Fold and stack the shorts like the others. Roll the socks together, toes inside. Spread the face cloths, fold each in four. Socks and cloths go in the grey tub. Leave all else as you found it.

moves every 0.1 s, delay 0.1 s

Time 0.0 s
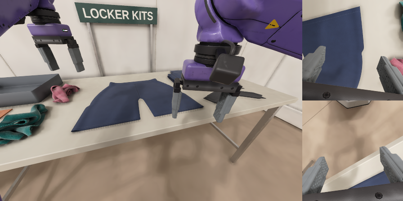C532 R534544299500600500401500513094e596522254 L430527341500600500401500514094e440515270 E508532

hold
R500499500 L500499500
R500496500e500496500 L500496500e500496500
R500491500e500491500 L500491500e500491500
R500486500e500485500 L500486500e500485500
R500481499e500480500 L500480500e500480500
R500476499e500476500 L500475500e500476500
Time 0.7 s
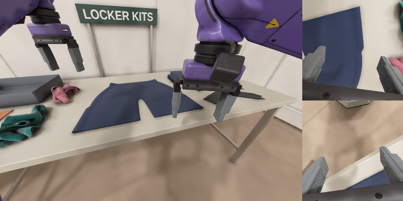C532 R534544299500600500401500514094e596521254 L430527341500600500401500514094e440514270 E508532

R500471500e499472499 L500470500e499474502
R500466500e497470498 L500466500e499474505
R500466500e497470498 L500467500e499474505
R500469500e498471499 L500470500e500474503
R500472500e500473500 L500472500e500473501
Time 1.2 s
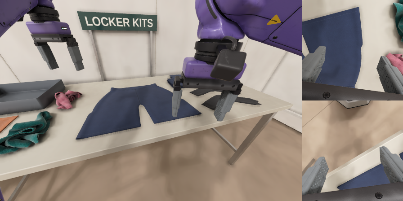C532 R534543299500600500401500513094e595520253 L430525341500600500401500514094e439515271 E508532

R500473500e500473500 L500472500e500473500
R500473500e500473500 L500472500e500473500
R500474500e501473500 L500473500e500473500
R500473500e500473500 L500473500e500473500
R500473500e501473500 L500473500e500472499
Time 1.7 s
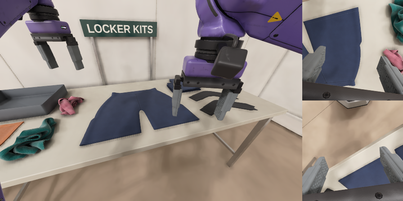C532 R533543299500600500401500514094e595521253 L430525341500600500401500514094e439516271 E508532

R500472500e500472500 L500472500e500472500
R500473500e501472500 L500472500e500472499
R500472500e500472500 L500471500e500472500
R500471500e500472500 L500471500e500472501
R500471500e500472500 L500472500e500472500
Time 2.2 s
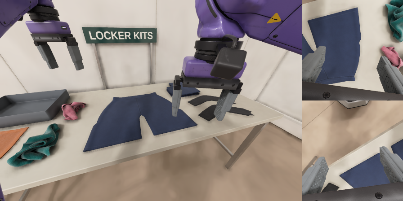C532 R533543299500600500401500514094e595521253 L430525341500600500401500514094e439516271 E508532

R500471499e500472500 L500472500e500473500
R500473499e501473500 L500473500e500472499
R500473500e500472500 L500472500e500472500
R500473500e500472500 L501472500e500472500
R500472500e500472500 L500472500e500472500
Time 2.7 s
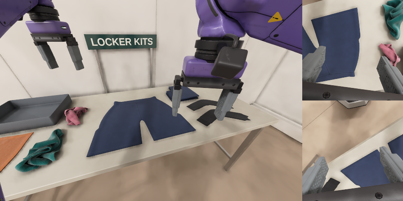C532 R533543299500600500401500514094e595520253 L430525341500600500401500514094e439515271 E508532

R500471500e500472500 L500471500e500473500
R500472500e500472500 L500472500e500472499
R500471500e500472500 L500471500e500472500
R500473500e501472500 L500472500e500471499
R501472500e501472500 L500472500e500471499
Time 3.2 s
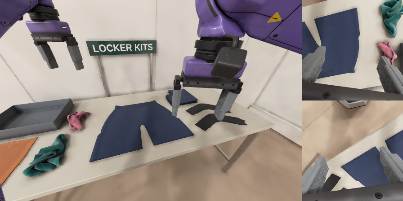C532 R533543299500600500401500514094e595520253 L430525341500600500401500514094e439515271 E508532

R500472500e500472500 L500472499e500471499
R500473500e501473500 L500473499e500472499
R500476499e502474501 L500476500e501471497
R500481499e504478502 L500481500e502473495
R500486500e503484502 L500486500e501479496
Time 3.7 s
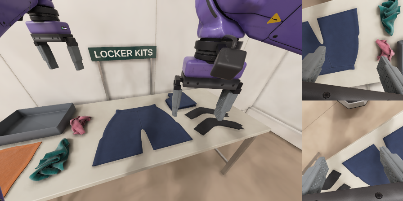C532 R533543299500600500401500514094e596520253 L430526341500600500401500514094e440514270 E508532

Le501488498
L500496500
R500499500
hold
hold
